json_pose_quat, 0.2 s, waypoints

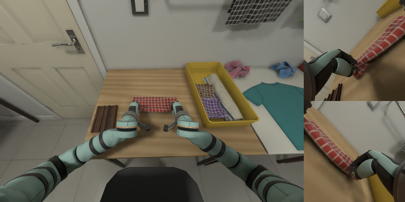R 465 -119 34, 40 1 -91, 91 2 40, 0, tips 14 37 102, 18 48 105, 4 47 104. L 464 83 34, 40 1 -92, -92 -1 -40, 0, tips 12 -41 101, 19 -47 104, 4 -48 104. Base. Head 0 46. Camera 141 0 551, 59 0 -80, 0 -100 0
{"right": {"position": [0.465, -0.119, 0.034], "rotation": [0.145, 0.686, 0.698, 0.148], "gripper": 0.000, "thumb": [0.014, 0.037, 0.102], "index": [0.018, 0.048, 0.105], "middle": [0.004, 0.047, 0.104]}, "left": {"position": [0.464, 0.083, 0.034], "rotation": [0.147, -0.696, 0.688, -0.142], "gripper": 0.000, "thumb": [0.012, -0.041, 0.101], "index": [0.019, -0.047, 0.104], "middle": [0.004, -0.048, 0.104]}, "base": [0.000, 0.000, 0.000], "head": [-0.001, 0.799]}

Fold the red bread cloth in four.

{"right": {"position": [0.461, -0.120, 0.031], "rotation": [0.132, 0.688, 0.700, 0.135], "thumb": [0.015, 0.048, 0.097], "index": [0.017, 0.037, 0.100], "middle": [0.004, 0.044, 0.102]}, "left": {"position": [0.460, 0.083, 0.032], "rotation": [0.135, -0.699, 0.691, -0.130], "thumb": [0.015, -0.049, 0.097], "index": [0.017, -0.038, 0.100], "middle": [0.004, -0.043, 0.102]}}
